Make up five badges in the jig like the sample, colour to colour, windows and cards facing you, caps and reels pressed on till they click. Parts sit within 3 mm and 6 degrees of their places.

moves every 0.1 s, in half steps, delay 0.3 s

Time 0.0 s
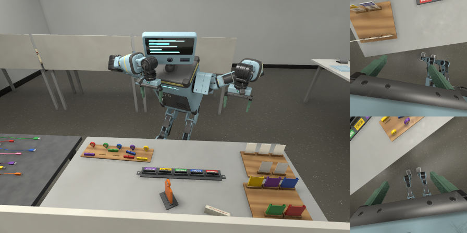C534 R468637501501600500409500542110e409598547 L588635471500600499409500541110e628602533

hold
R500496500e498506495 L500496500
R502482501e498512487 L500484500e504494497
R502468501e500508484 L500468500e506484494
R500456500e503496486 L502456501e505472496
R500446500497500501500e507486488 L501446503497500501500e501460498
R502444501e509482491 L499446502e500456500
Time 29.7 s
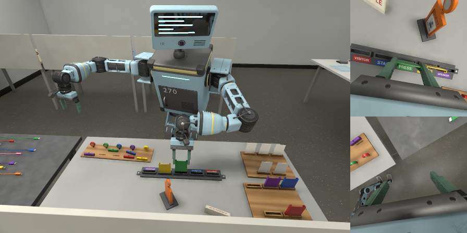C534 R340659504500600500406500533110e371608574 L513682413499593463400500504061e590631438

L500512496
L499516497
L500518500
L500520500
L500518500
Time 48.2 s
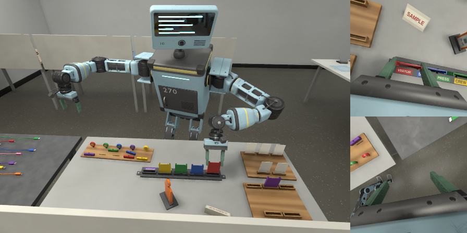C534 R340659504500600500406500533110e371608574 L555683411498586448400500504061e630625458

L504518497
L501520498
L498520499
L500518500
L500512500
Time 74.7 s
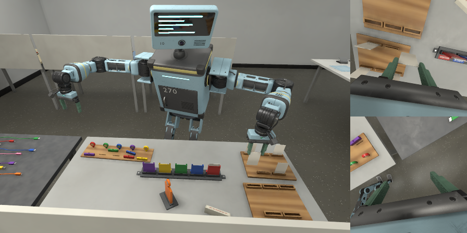C534 R340659504500600500406500533110e371608574 L601665415501600497400501506053e647609479

L390482496503500499500
L392482497503498499500
L392482497502498501500
L395484495
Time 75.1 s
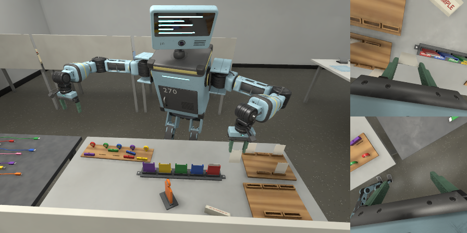C534 R340659504500600500406500533110e371608574 L577661414500600497400500505053e636614463

L402488496
L412496497
L424504497502500501500e439502466
L445516497
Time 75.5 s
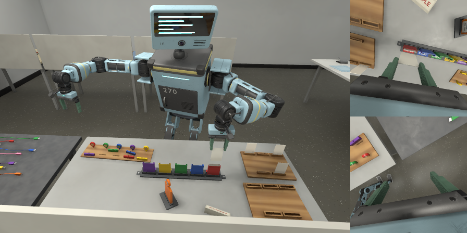C534 R340659504500600500406500533110e371608574 L553657414500600499400500504053e620617448

L464522498
L481524501
L491520500
L497514498
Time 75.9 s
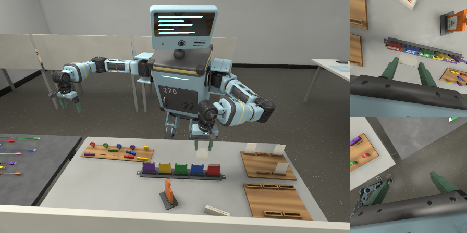C534 R340659504500600500406500533110e371608574 L537658413500600500400500504053e607618441

L498508499
L500502500500498500500
hold
L500500500500500500500
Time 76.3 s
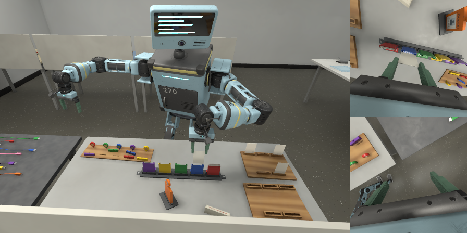C534 R340659504500600500406500533110e371608574 L534662413500600500400500504053e605621440

hold
hold
L499506502500498500500
L499510502502496501500
L499514502
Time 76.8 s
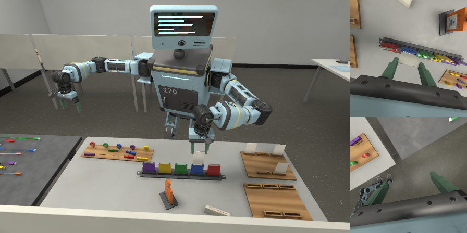C534 R340659504500600500406500533110e371608574 L534663413500600500400500503053e605621440

L500518500
L500532500
L500546500
L500556500
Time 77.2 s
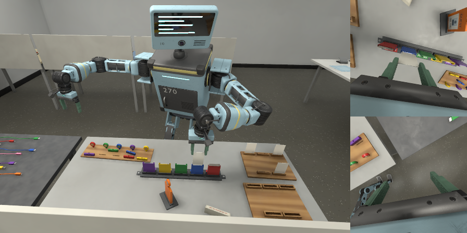C534 R340659504500600500406500533110e371608574 L534665413500600501400500502053e605622440

L500560500
L500552500
L500540500
L500524500
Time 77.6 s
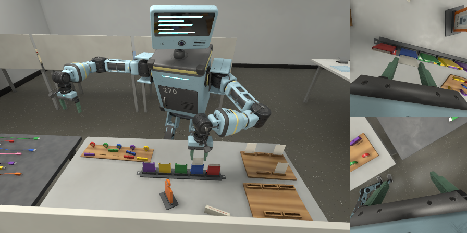C534 R340659504500600500406500533110e371608574 L534675413500600501400500502053e605626441

L500514500
hold
hold
hold
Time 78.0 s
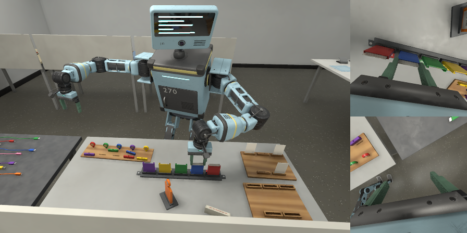C534 R340659504500600500406500533110e371608574 L534683413500600501400500502053e605630442

L500500500500500500510
L500500500500500500509
hold
hold
L500490500e503488499
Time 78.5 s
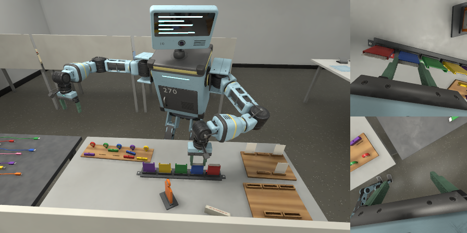C534 R340659504500600500406500533110e371608574 L534683413500600501400500502058e605630442

L503472499
L523458499
L555458501
L584468501
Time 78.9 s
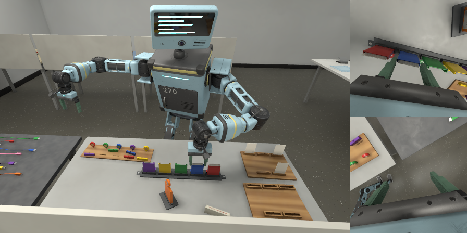C534 R340659504500600500406500533110e371608574 L534683413500600501400500502062e605629442

L602484502500502500500
L611496502
L614500501500502500500
L611500502
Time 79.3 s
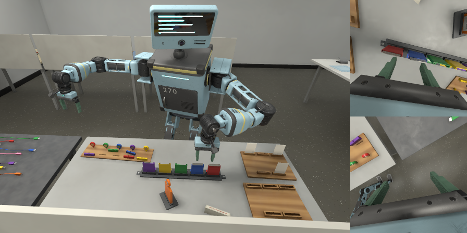C534 R340659504500600500406500533110e371607574 L545674413500600500400500502062e614624446

L611502502
L612500500500502500500
L614502501
L612502500
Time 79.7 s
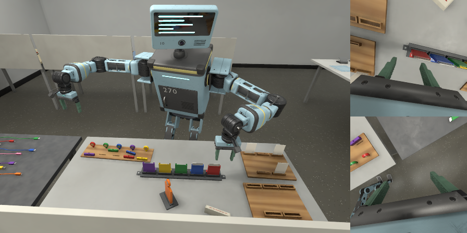C534 R340659504500600500406500533110e371607574 L569674413500600500400499503062e631620458

L612500500
L612500500500502500500
L612502500
L609502501501502498500
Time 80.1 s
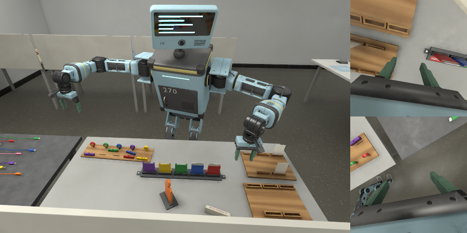C534 R340659504500600500406500533110e371607574 L593674414499600500400499504062e643614472

L605500501
L596502501
L587502500498502499500e511492525
L573504500
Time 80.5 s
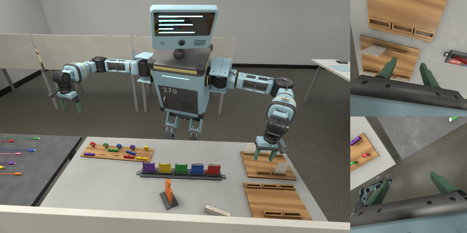C534 R340659504500600500406500533110e371607574 L618674414499600500400499506062e649608483

L559506501
L543512501
L527514501
L513512501
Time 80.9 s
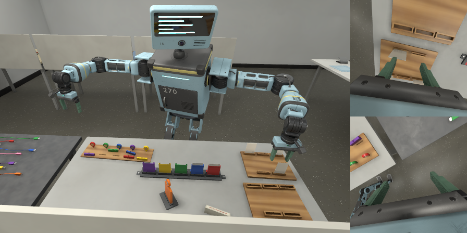C534 R340659504500600500406500533110e371608574 L637674414500600500400500507062e651605488

L507510499
hold
hold
hold
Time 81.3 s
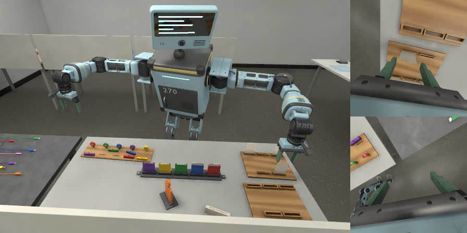C534 R340659504500600500406500533110e371608574 L643677414500600500400500507062e651605489

L501512503496500500500
L502522505491500500500
L502526505
L501524503
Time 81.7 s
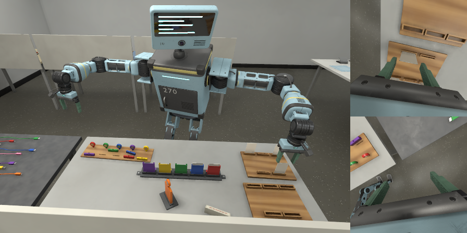C534 R340659504500600500406500533110e371608574 L644678414500600500400500507062e651605489

L500516500
hold
hold
hold
